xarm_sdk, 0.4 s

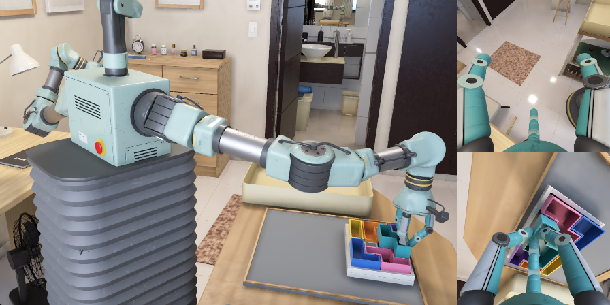R 413 -684 82, 1 1 -100, -58 81 1, 0, tips 0 -10 146, 6 3 146, -6 4 146. L 312 539 272, 75 -34 -56, -15 -92 35, 142, tips 0 82 147, 71 -41 147, -71 -41 147. Base. Camera -563 -1094 655, 63 69 -34, 74 -67 2
right.set_servo_cartesian([413.1, -684.1, 82.1, 179.7, 1.0, -144.4])
right.set_gripper_position(0)
right.move_thumb(0.0, -9.7, 146.5)
right.move_index(5.8, 3.5, 145.9)
right.move_middle(-5.9, 3.5, 145.7)
left.set_servo_cartesian([312.3, 538.8, 272.1, 148.1, -48.4, 15.7])
left.set_gripper_position(850)
left.move_thumb(0.0, 82.0, 146.6)
left.move_index(71.1, -41.1, 146.5)
left.move_middle(-71.1, -41.1, 146.5)
base.move(0.0, 0.0, 0.0)

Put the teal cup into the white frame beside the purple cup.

right.set_servo_cartesian([411.5, -683.8, 70.0, 179.6, 1.0, -144.9])
right.set_gripper_position(32)
right.move_thumb(0.0, 7.3, 137.5)
right.move_index(-6.2, -9.5, 135.9)
right.move_middle(8.2, -10.4, 133.7)
left.set_servo_cartesian([312.3, 538.9, 272.0, 148.1, -48.5, 15.7])
base.move(-0.1, 0.0, 0.0)
